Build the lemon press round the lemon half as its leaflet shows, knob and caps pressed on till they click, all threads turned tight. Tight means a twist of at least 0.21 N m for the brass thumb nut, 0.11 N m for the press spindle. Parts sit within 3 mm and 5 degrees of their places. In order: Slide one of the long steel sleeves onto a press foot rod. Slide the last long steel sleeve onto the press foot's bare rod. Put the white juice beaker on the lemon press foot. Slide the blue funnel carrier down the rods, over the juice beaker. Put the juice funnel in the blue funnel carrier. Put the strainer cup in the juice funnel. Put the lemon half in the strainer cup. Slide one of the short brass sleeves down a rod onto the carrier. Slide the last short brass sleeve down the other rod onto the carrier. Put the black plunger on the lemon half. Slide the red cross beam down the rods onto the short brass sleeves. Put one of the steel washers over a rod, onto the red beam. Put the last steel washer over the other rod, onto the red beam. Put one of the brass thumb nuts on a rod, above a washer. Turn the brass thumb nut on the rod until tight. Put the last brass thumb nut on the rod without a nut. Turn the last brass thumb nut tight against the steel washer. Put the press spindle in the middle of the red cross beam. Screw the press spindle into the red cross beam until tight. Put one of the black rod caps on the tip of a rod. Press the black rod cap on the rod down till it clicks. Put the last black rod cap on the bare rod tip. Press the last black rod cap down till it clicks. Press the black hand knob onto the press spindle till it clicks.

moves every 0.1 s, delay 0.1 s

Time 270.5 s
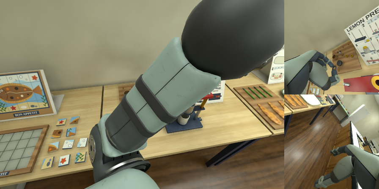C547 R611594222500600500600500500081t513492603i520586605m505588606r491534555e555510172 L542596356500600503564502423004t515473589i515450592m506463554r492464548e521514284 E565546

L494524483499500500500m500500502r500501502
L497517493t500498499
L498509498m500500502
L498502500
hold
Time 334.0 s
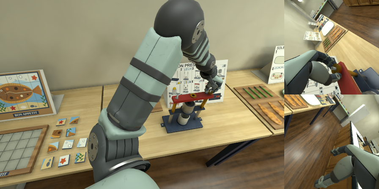C547 R611593222500600500600500500081t513492603i520586605m505588606r491534555e555510172 L584609359500600500403500476021t513479604i520444605m505447605r491465547e515522317 E565546

L499499499500517500500
L499499499499517500500
L499499499499517500500
L499499499500517500500
L499498499500517500500
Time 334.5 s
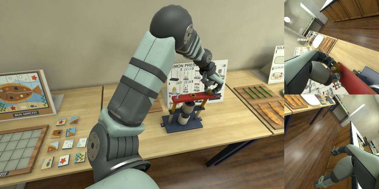C547 R611593222500600500600500500081t513492603i520586605m505588606r491534555e555510172 L584609359500600500400500509021t513479604i520444605m505447605r491464547e514527325 E565546

L499499498500517500500t499482495
L499499498500517500500
L498498499500516500500
L498498499500513500500
L498499499500508500500i498511497m500509497
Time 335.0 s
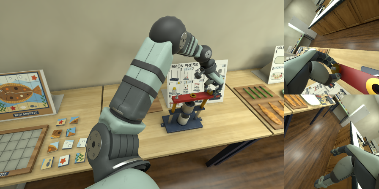C547 R611594222500600500600500500081t513492603i520586605m505588606r491534555e555510172 L584609359500600500408500539021t513478604i520444605m505447605r491464547e514534331 E565546

L498499499500504500500t500479493i498513496m500510496
Lt501476491i498514495m500511495
Lt501475491i498515495m500512495
hold
L499498498500503500500
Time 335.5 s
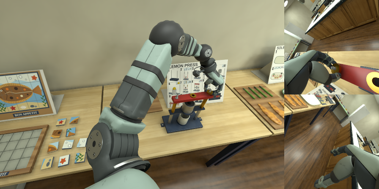C547 R611594222500600500600500500081t513492603i520586605m505588606r491534555e555510172 L584609359500600500410500544020t513478604i520444605m505447605r491464547e514535332 E565546

L499498498500508500500
L498499498500512500500
L498499498500512500500
L498499499500509500500
hold
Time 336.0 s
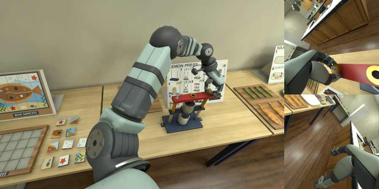C547 R611594222500600500600500500081t513492603i520586605m505588606r491534555e555510172 L584609359500600500420500560020t513478604i520444605m505447605r491464547e515541336 E565546

hold
hold
L498498498500506500500
L498499498500512500500
L498499498500513500500
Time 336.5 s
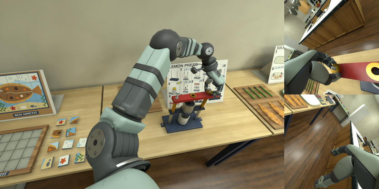C547 R611594222500600500600500500081t513492603i520586605m505588606r491534555e555510172 L584609359500600500426500567020t513478604i520444605m505447605r491464547e515544338 E565546

L498498498500511500500
L498499498500506500500
hold
hold
L498499498500506500500
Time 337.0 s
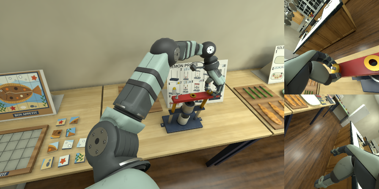C547 R611594222500600500600500500081t513492603i520586605m505588606r491534555e555510172 L584609359500600500433500574020t513478604i520444605m505447605r491464547e516549340 E565546

L498499498500512500500
L498499498500513500500
L498499498500511500500
L497499498500507500500
hold
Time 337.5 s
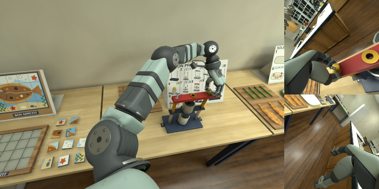C547 R611594222500600500600500500081t513492603i520586605m505588606r491534555e555510172 L584609359500600500448500585020t513478604i520444605m505447605r491464547e517557342 E565546

hold
Lt499481494i499512497m500509497
L498498498500499500500t500493498i500504499m500503499
L498498498500498500500t500501500i500499500m500499500
L498499498500497500500
L498499498501491500500t500501500i499500500
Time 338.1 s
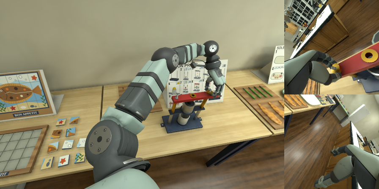C547 R611593222500600500600500500081t513492603i520586605m505588606r491534555e555510172 L584609359500600500446500584024t514479604i520441606m505445606r491464547e517556342 E565546

L498499497500484500500t500501500i499500500m500500499
L499499497500474500500t500503500i500498500m500498500
L499499498500465500500t500507500i500494500m500492500r500501502e496452476
L499498499500458500500t500509500i500491500m500488500r500501504
L498498500501455500500i500494500m500491500r500502505
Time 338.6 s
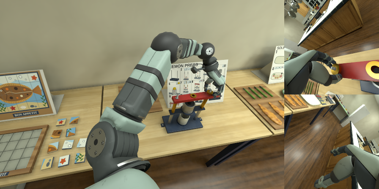C547 R611594222500600500600500500081t513492603i520586605m505588606r491534555e555510171 L584609358500600499414500551032t513484604i520438606m505440606r491465548e515535331 E565546

L498498500501454500500t499503500r500501505
L499499500501455500500t499500500r500501504
L499500500501460500500t500498500r500500503
L499499499501466500500t500497500i500502500m500502500r500500502
L499499499501476500500t500494500i500505500m500505500
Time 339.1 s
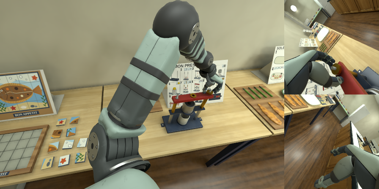C547 R611594222500600500600500500081t513492603i520586605m505588606r491534555e555510172 L584609359500600500404500471042t513488604i520434606m505433605r491466555e517521315 E565546

L499499499500484500500
L499499499500491500500i500506500m500505500
L499499500500496500500t500496500i500506500m500505500
L499500499t500496500i500506500m500505500
L499500499500501500500t500496500i500506500m500505500
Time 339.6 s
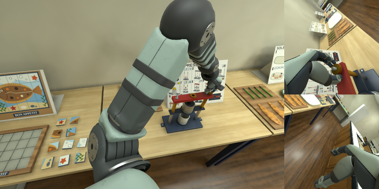C547 R611594222500600500600500500081t513492603i520586605m505588606r491534555e555510172 L584609359500600500413500450027t513481604i520442606m505441605r491466555e518520311 E565546

L499500499500507500500t500496500i500502500m500505500
L499500499500513500500t500501500m500505500
L499499499500516500500i500501499m500505500
L499499499500517500500t500493499i500507499m500503499
L499500498500517500500t501481495i499512497m500506497r500500498
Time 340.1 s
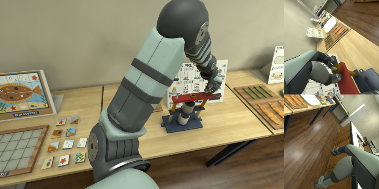C547 R611594222500600500600500500081t513492603i520586605m505588606r491534555e555510172 L584609359500600500405500468026t513482605i520442606m505446606r491466555e516522316 E565546

L499499498500517500500t502471490i498516495m500510494
L499499498500517500500t502473491r500500497
L499499497500517500500t502473490i497517494m500511495
L499499497500517500500r500500498
L499499497500517500500m500510496r500500498
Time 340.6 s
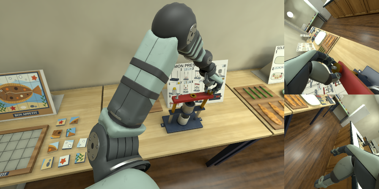C547 R611594222500600500600500500081t513492603i520586605m505588606r491534555e555510171 L584609360500600500400500503019t514478604i519443606m505449604r491466552e514526322 E565546

L499498496499517500500m500509496r500500498
L499499495499517500500
L499499495500517500500t499475490i499518494m500508496r500499498
L499498495500517500500
L498498495500514500500
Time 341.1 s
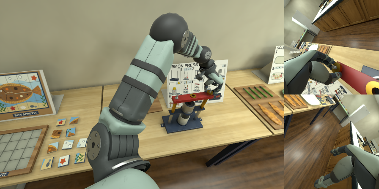C547 R611594222500600500600500500081t513492603i520586605m505588606r491534555e555510171 L584609359500600500406500534019t515477604i520443606m505449604r491466549e514532329 E565546

L498499495500511500500r500499498
L498499496500507500500
hold
hold
L498498495499506500500
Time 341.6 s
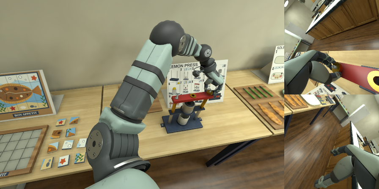C547 R611594222500600500600500500081t513492603i520586605m505588606r491534555e554510171 L584609359500600500410500544018t515477604i521443606m505449604r491465547e514535331 E565546

L498498495499512501500t497475490r500499499
L497498495500513501500
L497498495500511500500
L497498495500507500500
hold
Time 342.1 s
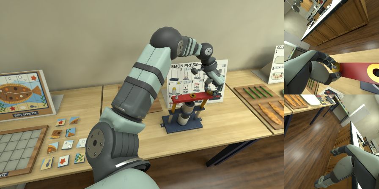C547 R611594222500600500600500500081t513492603i520586605m505588606r491534555e554510171 L584609359500600500420500559018t513477604i521443606m505449604r491464546e514541335 E565546

hold
L497498495500507500500
L497498495500512500500
L497498495500513501500
L497498495500512501500
